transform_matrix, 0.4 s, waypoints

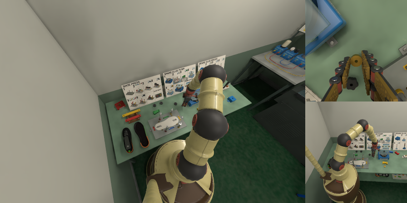R 569 -268 69, 0 -1 -100, -92 39 -1, 24. Base. Camera 50 175 1014, 54 -10 -84, -18 -98 0
matrix: -0.394 -0.919 0.003 0.569 -0.919 0.394 -0.009 -0.268 0.008 -0.006 -1.000 0.069; gripper: 0.024
base: 0.000 0.000 0.000

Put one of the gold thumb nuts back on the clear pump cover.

matrix: 0.167 -0.986 0.001 0.580 -0.986 -0.167 -0.007 -0.285 0.007 0.000 -1.000 0.156; gripper: 0.019
